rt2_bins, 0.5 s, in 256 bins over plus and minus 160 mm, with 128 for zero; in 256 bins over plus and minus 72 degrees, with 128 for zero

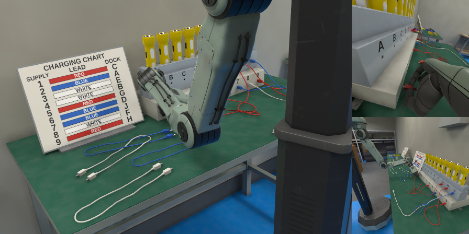R 601 -381 27, 38 -17 -91, -40 -92 0, 0, tips 23 42 129, 26 68 132, 8 54 75, -14 51 67. Base. Camera -285 631 599, 59 -70 -40, -78 -62 -7

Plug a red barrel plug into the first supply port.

0 140 127 129 128 128 128 254 128 128 128 128 128 128 128 128 128 128 128 128 128 128 128
